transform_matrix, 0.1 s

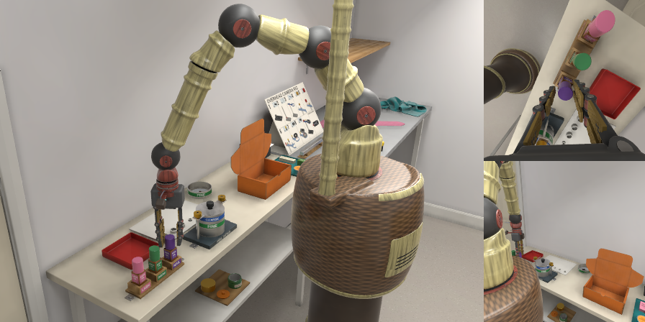R 334 480 104, 0 0 -100, 69 72 0, 40. Base. Camera -751 1131 913, 69 -60 -40, -65 -76 1
matrix: -0.719 0.695 0.004 0.334 0.695 0.719 -0.003 0.480 -0.005 0.000 -1.000 0.104; gripper: 0.040
base: 0.000 0.000 0.000

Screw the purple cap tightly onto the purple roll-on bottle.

matrix: -0.959 0.284 0.004 0.334 0.284 0.959 -0.002 0.480 -0.004 -0.001 -1.000 0.104
